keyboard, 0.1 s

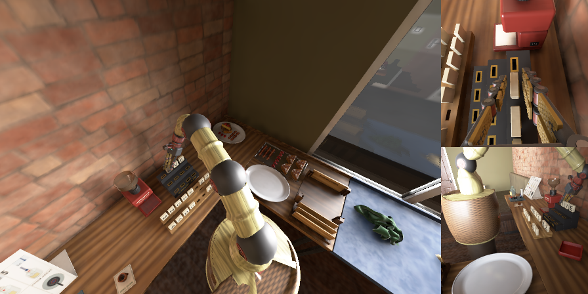R -360 873 556, -38 79 -48, -78 0 62, 29. Base. Camera 1045, 0 76 65, 100 0 0

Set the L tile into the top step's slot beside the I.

> d1 r12
